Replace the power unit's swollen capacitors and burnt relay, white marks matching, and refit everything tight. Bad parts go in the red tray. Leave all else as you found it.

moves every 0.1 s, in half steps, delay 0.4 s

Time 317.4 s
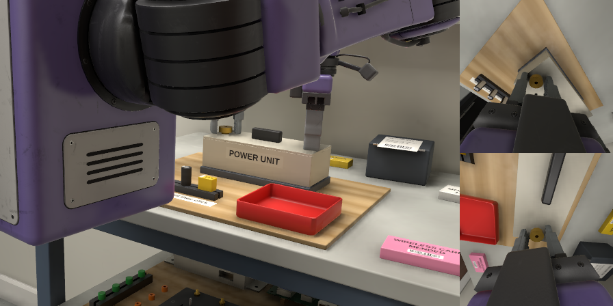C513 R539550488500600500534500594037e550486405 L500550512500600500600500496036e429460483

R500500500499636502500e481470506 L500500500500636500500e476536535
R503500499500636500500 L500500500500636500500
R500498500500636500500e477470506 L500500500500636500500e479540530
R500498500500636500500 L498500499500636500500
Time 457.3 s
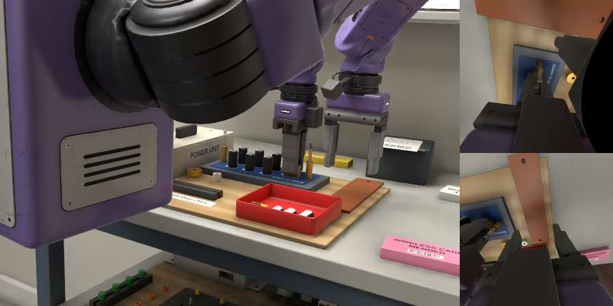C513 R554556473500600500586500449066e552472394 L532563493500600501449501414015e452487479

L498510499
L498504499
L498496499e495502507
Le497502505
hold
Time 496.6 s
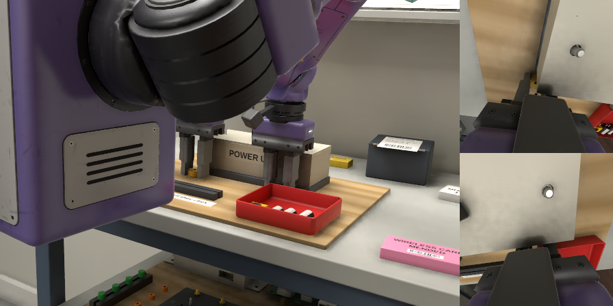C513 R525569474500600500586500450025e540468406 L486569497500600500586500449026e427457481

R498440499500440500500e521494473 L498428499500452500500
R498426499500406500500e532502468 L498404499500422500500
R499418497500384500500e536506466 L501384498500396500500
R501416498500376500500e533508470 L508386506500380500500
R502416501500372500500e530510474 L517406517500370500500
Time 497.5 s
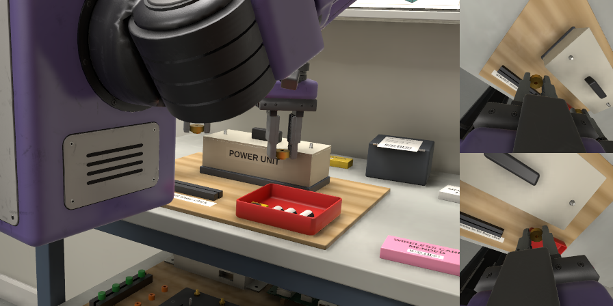C513 R524549474500600501595500532025e547467397 L487543498500600500597500526026e424443466

R528490529500370500500e515548513 L545496548500384500500
R530496531500370500500e511552520 L536498540501406498500
R532496532500370500500e507550522 L522498525503438499500
R532496532500370500500e504550522 L511500512503468499500
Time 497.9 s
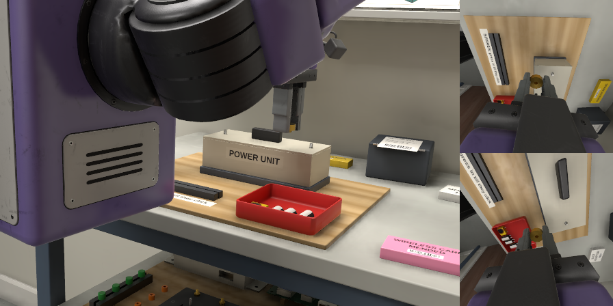C513 R527540477500600500543500590025e551473397 L494539506500600499548501588026e435447461

R532496532502370501500e501548523 L502498504
R532498532503370499500e497546525
R528498529503382499500e494540523
R525498524501402498500e493532517
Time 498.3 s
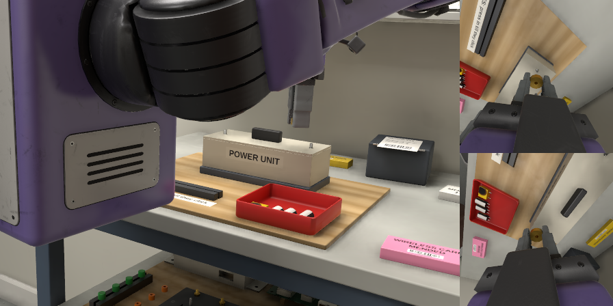C513 R532539481499600499476500597025e552480400 L499539512500600500507500600026e440451461

R516498516500434500500
R509500508500464500500
R503500502
hold
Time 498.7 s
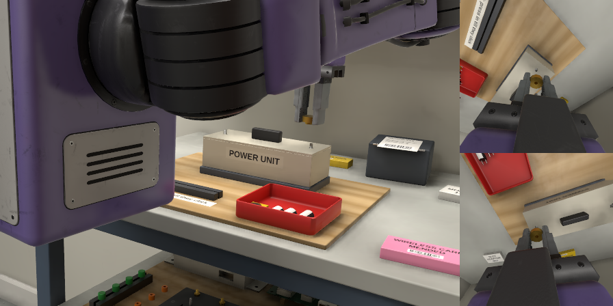C513 R538539487500600500413500549025e551489405 L500539512500600500504500600026e441451461

hold
hold
hold
hold
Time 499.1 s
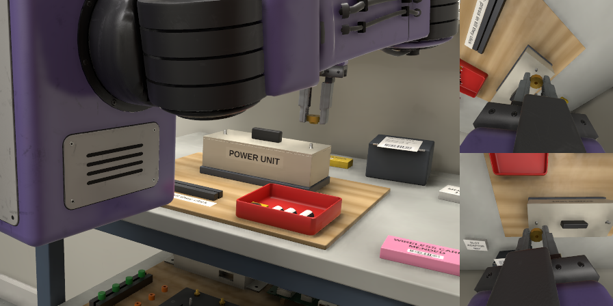C513 R539539488500600500406500535025e551490406 L500539512500600500504500600026e441451461

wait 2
R498502499 L500502500
R498506499 L500506500
R498510499 L500510500
R498512499 L498512499
R498512499 L498514499
R498512499 L498514499
R500512500 L500514500
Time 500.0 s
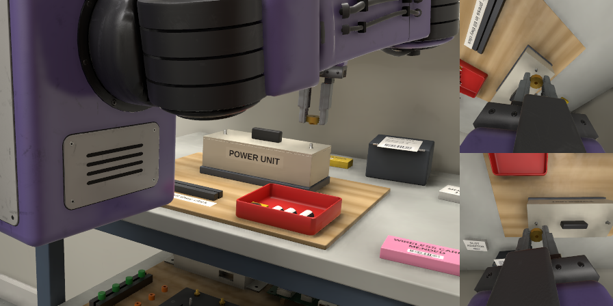C513 R539540488500600500406500535025e551491405 L500540512500600500504500600026e441452461

R500514500 L500512500
R500514500 L500512500
R500514500 L500512500
R500512500 L500512500
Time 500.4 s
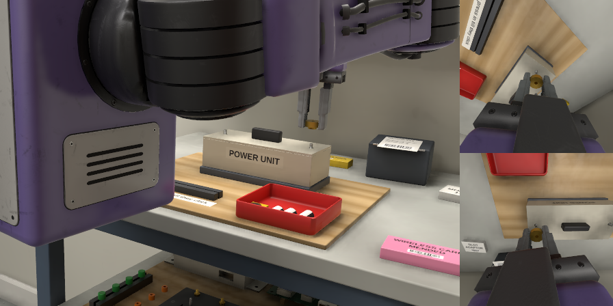C513 R539542488500600500406500535025e551491405 L499542512500600500504500600026e442452461

R500512500 L500512500
R500512500 L500512500
R500512500 L498514499
R500512500 L498514499
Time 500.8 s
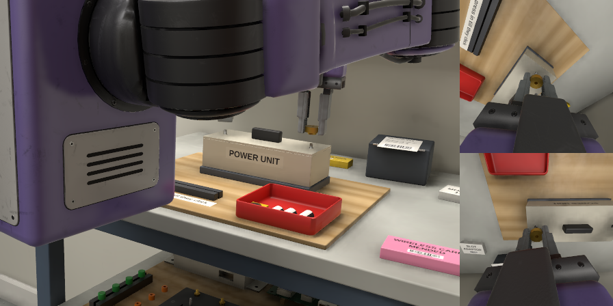C513 R539544488500600500406500535025e552493405 L500544512500600500504500600026e443453462

R498512499 L499512502
R498512499 L499512502
R498514499 L500512500
R500510500 L500510500
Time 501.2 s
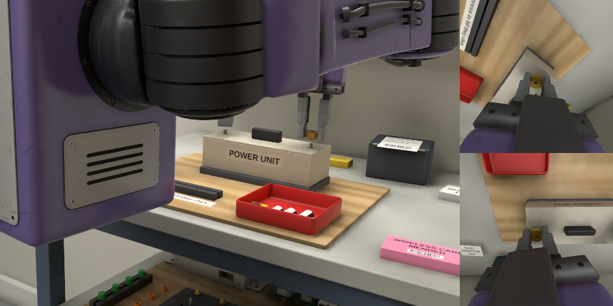C513 R539546488500600500406500535025e552493405 L499547512500600500504500600026e443454462

R500506500
hold
L500500500
hold
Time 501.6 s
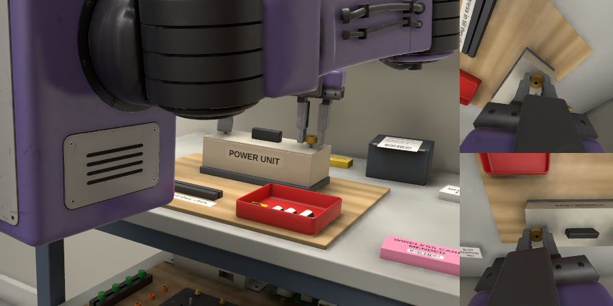C513 R539549488500600500406500535025e552495405 L499549512500600500504500600026e444455462

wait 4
R500500500
R500500500500508500500 L500502500500508500500
R500502500500546500500 L500502500500546500500
R500502500500590500500 L500502500500590500500
R500502500500622500500e496470499 L500502500500622500500
R500502500500634500500 L500502500499634502500
R500500500500636500500e493470500 L500502500499636502500
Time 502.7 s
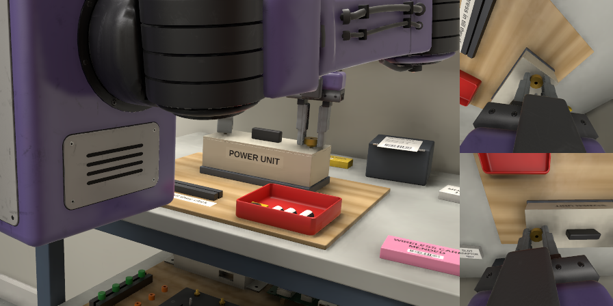C513 R539549488500600500406500535025e552495405 L499549512500600500505500600026e444455462

R500500500500636500500 L500502500499636502500
R500500500500636500500e489470502 L500502500497636501500
R501500498500636500500 L498502499497636501500
R501500498498636499500 L498502499497636501500e463516550
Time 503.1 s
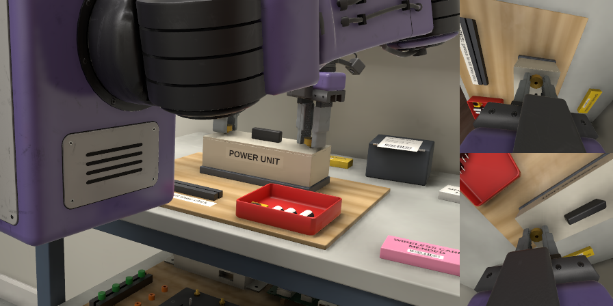C513 R539549488499600500454500589025e551488405 L499549512500600500570500571026e439455469

R501500498498636499500e483466503 L498502499500636500500
R499500497498638499500 L498502499500636500500
R499500497500638500500 L498502499500638500500
R499500497500636500500e478466504 L498500499499638502500
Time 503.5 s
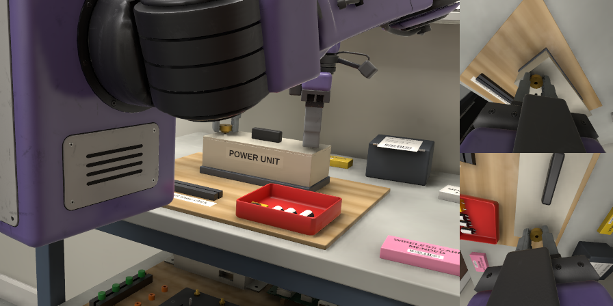C513 R539549489500600501524500597025e549484405 L499549512500600500600500507026e435456475

R499500497498636499500 L498500499500636500500
R499500497499636502500 L497500501500636500500e470536543
R498500496499636502500 L497500501500636500500
R498500496499636502500e471470507 L497500501502636501500
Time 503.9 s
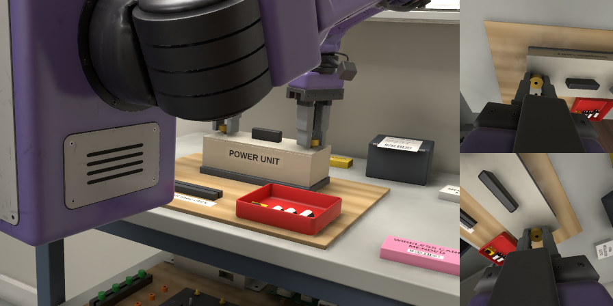C513 R539549489500600501588500548025e546478406 L500549512500600500573500431025e429459483

R498500496498636499500 L497500501502636501500
R498500496498636499500e469476510 L497500501502636501500
R498500496500636500500 L499500502500636500500
R498500496499636502500 L499500502500636500500e483542527
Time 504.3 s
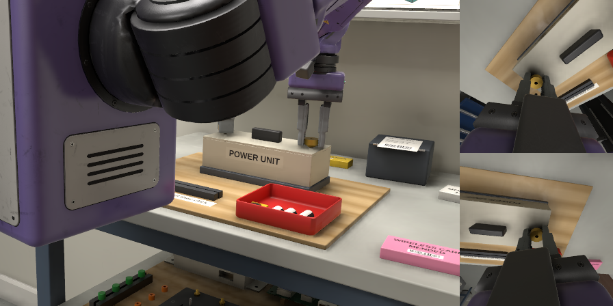C513 R539549489500600501591500458025e540470408 L500549512500600500488500401025e423466491

R497500498499636502500 L499500502500636500500
R497500498499636502500 L499500502500638500500
R497500498500636500500e458482512 L499500502500638500500e487542523
R497500498498636499500 L499500502500636500500
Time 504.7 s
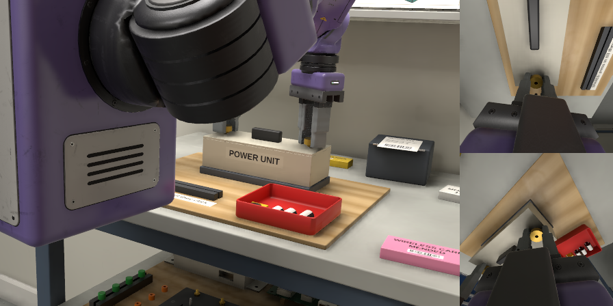C513 R539549489500600501541500409025e536467409 L500549512500600500425500433025e420471495

R497500498498630499500 L499500502500628500500
R496500499500590500500 L499500502501590498500
R497500501500546500500 L499500502501546498500
L499500502500514500500
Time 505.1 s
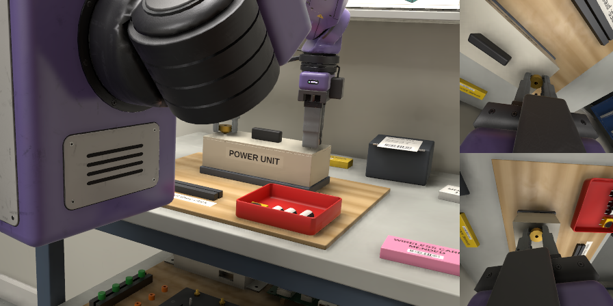C513 R539549488500600500451500413025e527463411 L499550512500600500402500520025e417480499

hold
hold
R497500501499454502512 L500500500500452500512e502492497
R497500501499408502500 L500500500500406500500
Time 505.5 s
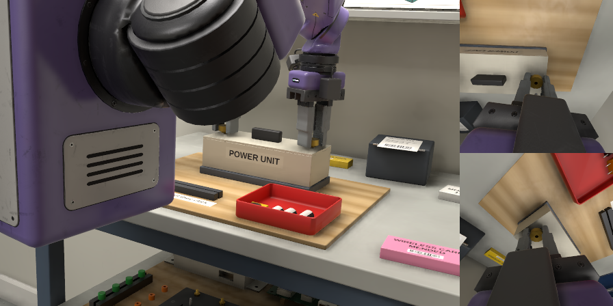C513 R539550488500600500415500447025e523461413 L499550512500600500423501564025e417483501

R498500499500372500500e545514488 L500500500500372500500
R501498498500364500500 L501500498500366500500
R501498498500364500500 L501498498500364500500e513462482
R500498500500364500500 L501498498500364500500
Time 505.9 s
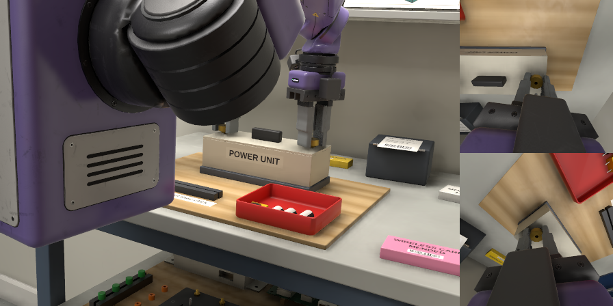C513 R539550488500600500422500437038e525462412 L499550512500600500416500555037e417482500

R499500502500364500500e542524488 L499498502500362500500
R500500500500364500500 L499500502500364500500
R501500498500364500500 L500498500500364500500e518464474
R501500498500364500500 L501498498500364500500
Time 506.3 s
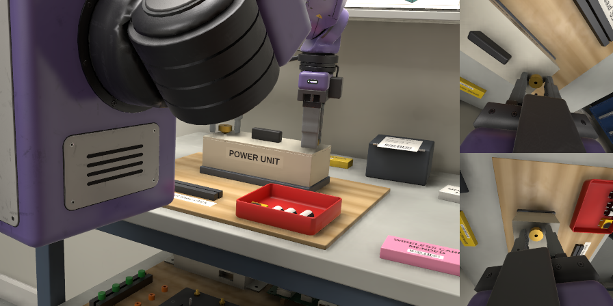C513 R539549488500600500492500400037e532465410 L499550512501600500403501477037e419475497

R500500500500364500500e536532491 L500498500500364500500
R499500502500364500500 L497500501500364500500
R500500500500364500500 L498500499500364500500e524470468
R500500500500364500500 L500500500500364500500
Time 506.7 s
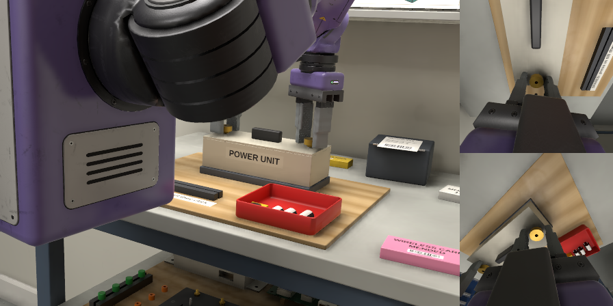C513 R539549488500600500568500427037e539469408 L499549512500600501451501413037e422468492

R498500499500364500500e526536494 L501498498500364500500
R498500499500364500500 L500498500500364500500
R500500500500364500500 L500500500500364500500
R500500500500364500500e519536496 L500500500500364500500
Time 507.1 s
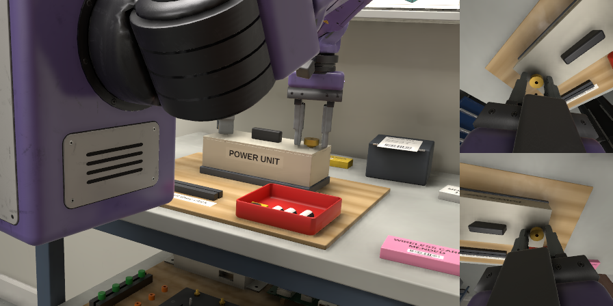C513 R539549488500600500600500501037e544475406 L499549512500600501531501405037e426462486

R500500500500364500500 L500498500500364500500e529484462
R500500500500364500500 L500498500500364500500
R500500500500364500500 L500498500501364498500
R500498500500364500500e511534498 L498500499501364498500
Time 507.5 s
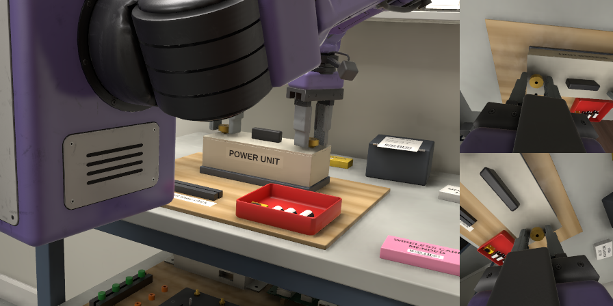C513 R539549488500600500567500574037e548481406 L499549512499600500591501459037e432457478

R498500499500364500500 L498500499501364498500
R498500499500364500500 L500500500500364500500
R500500500500364500500e508536498 L500500500500364500500
R500500500500372500500 L500498500500372500500
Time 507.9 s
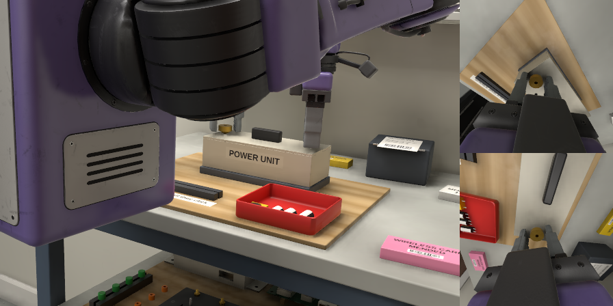C513 R539549488500600500501500600037e550486405 L499549512499600500596501529037e436456473

R500500500500410500500 L500498500500410500500
R500500500500454500500 L500500500500454500500
L500500500
hold
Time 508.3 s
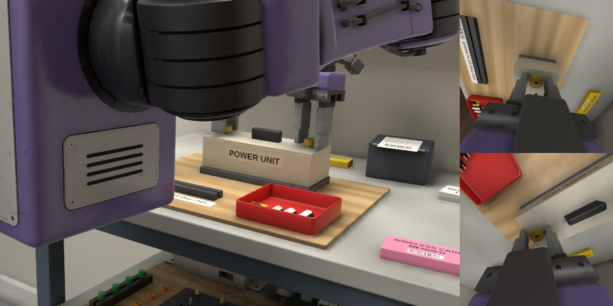C513 R539549488500600500421500561037e552493405 L499549512500600500534500594037e443455464

hold
R500500500500546500484 L500500500500548500484e485498519
R500500500500592500500 L500500500500592500500
R500500500500628500500e496472499 L500500500500628500500
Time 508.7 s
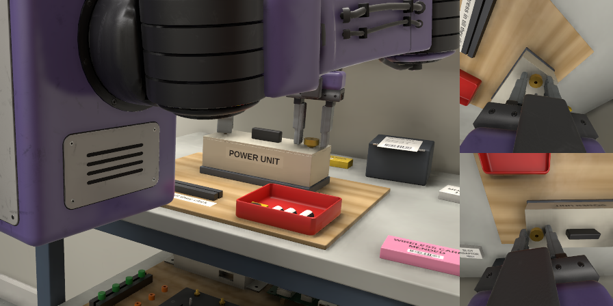C513 R539549488500600500406500535037e552494405 L499549512500600500504500600037e444455462

R500500500500636500500 L500500500500634500500
R500498500500636500500 L500500500498636499500
R500498500501636498500e491466499 L500500500498636499500
R500498500500636500500 L498500499498636499500
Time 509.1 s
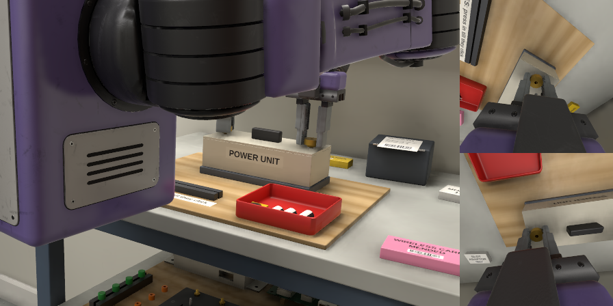C513 R539549488500600500422500563027e551491405 L499549512500600500536500593026e441455466

R501498498500636500500 L498500499500636500500e464514548
R501498498500636500500 L498500499500636500500
R501498498498638499500e483466503 L498500499500636500500
R501498498498638499500 L498500499499636502500
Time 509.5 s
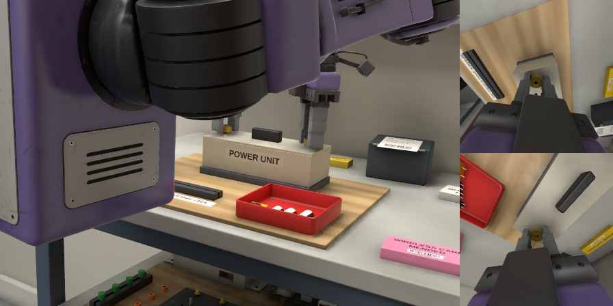C513 R539549488500600500493500600027e550486405 L499549512500600500593500537026e436455473

R499498497498636499500 L498500499499636502500
R499498497498636499500e478468504 L498500499500636500500e469530542
R499498497498636499500 L498500499500636500500
R499498497500636500500 L498500499500636500500
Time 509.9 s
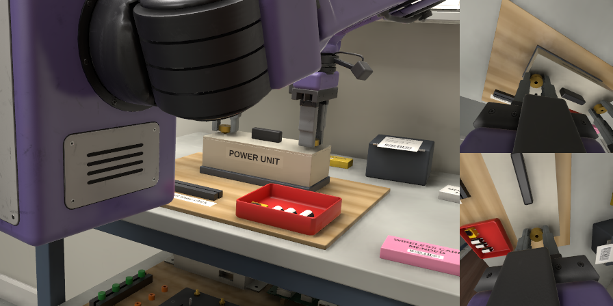C513 R539549489499600501569500572027e547480406 L499549512500600500590500457026e430458481

R498498496500636500500e471466507 L497500501500636500500
R498498496500636500500 L499500502500636500500
R498498496497636501500 L499500502500636500500e476538535
R498498496499636502500e467472509 L499500502500636500500
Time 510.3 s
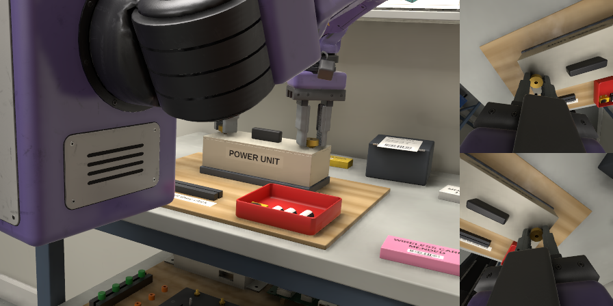C513 R539549489500600501600500498027e543474407 L500549512500600500529500404026e425463488

R498498496499636502500 L499500502500636500500
R498498496500636500500 L499498502500636500500
R497498498498636499500e460476511 L500498500500636500500e484540523
R497498498498636499500 L500498500501636498500
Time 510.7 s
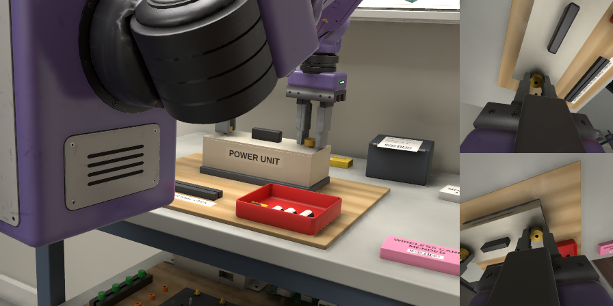C513 R539549489500600501574500433027e538469408 L500549512500600500458500409026e422468492

R497498498500636500500 L500498500501636498500
R497498498500636500500 L500498500500638500500e489538516
R497498498500630500500 L500498500500630500500
R496498499500592500500 L500498500500592500500
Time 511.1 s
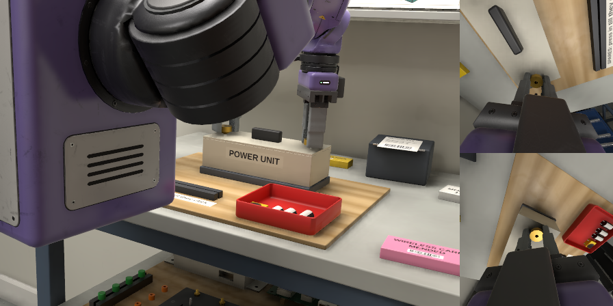C513 R539549488500600500490500400027e530464410 L499549512500600500402500479026e418477498

hold
hold
hold
hold
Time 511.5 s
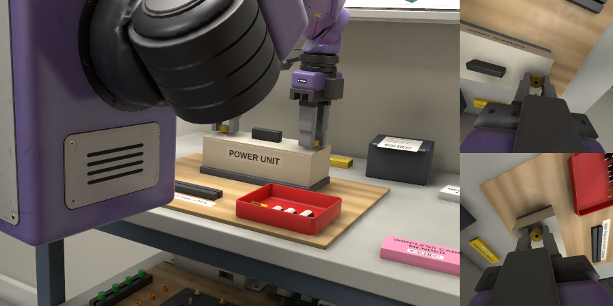C513 R539549488500600500427500431027e525462412 L499549512500600500413500549026e417482500

L498500499500500500500
hold
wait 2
L498500499500500500500
hold
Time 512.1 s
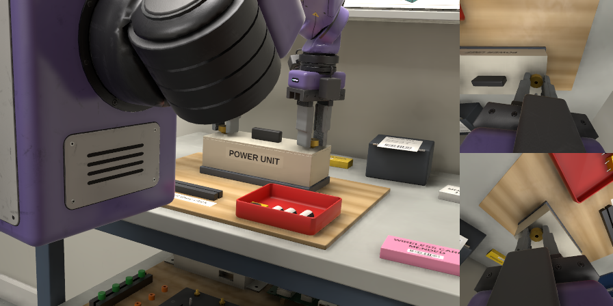C513 R539549488500600500415500448027e522461413 L499549512500600500424500566026e417483501

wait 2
R497498501500454500510 L500498500500452500511
R497498501500408500500 L500498500501406498500
R500498500500372500500 L500498500501372498500e507464486
R501500498500364500500 L500500500500366500500
R501500498500362500500e548520487 L500500500498364499500
R500500500500362500500 L500500500500364500500
